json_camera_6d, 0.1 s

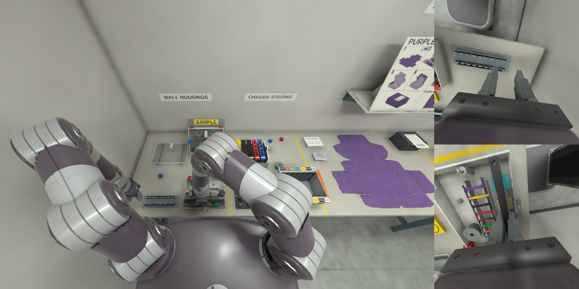R -66 278 781, 0 62 79, 0 79 -62, 13. L -382 248 731, 1 62 78, -100 1 0, 37. Base. Head 0 52. Camera 846, 0 -62 -78
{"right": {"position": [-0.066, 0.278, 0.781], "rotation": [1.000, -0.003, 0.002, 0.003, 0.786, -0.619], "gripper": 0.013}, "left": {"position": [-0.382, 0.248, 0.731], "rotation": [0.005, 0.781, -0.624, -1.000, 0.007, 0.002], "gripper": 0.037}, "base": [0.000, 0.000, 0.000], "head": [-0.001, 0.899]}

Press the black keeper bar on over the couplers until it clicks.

{"right": {"position": [-0.065, 0.287, 0.789], "rotation": [1.000, -0.010, 0.006, 0.012, 0.790, -0.613], "gripper": 0.000}, "left": {"position": [-0.382, 0.248, 0.731], "rotation": [0.005, 0.781, -0.624, -1.000, 0.008, 0.002], "gripper": 0.037}, "base": [0.000, 0.000, 0.000], "head": [-0.001, 0.899]}
